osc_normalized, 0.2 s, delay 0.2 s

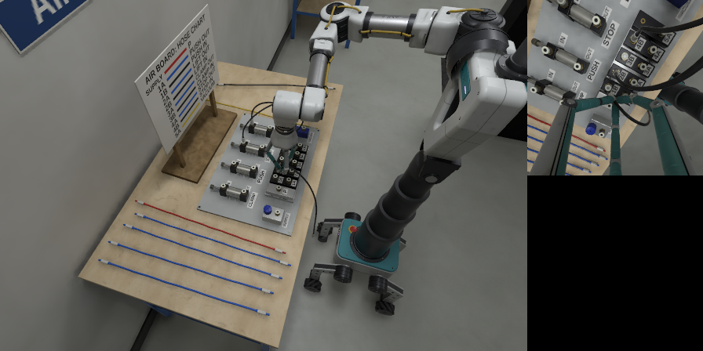R 462 85 975, 0 0 -100, -100 3 0, 6, tips 0 -10 199, 7 5 199, -8 6 199. Base. Camera 331 692 1841, 17 -53 -83, -95 -30 -1

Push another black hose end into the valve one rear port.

[-0.001, 0.009, -0.043, 0.000, 0.000, 0.000, 1.00, 0.000, 0.000, 0.000, 0.000, 0.000, 0.000, 0.000, 0.000, 0.000, 0.000, 0.000, 0.000]
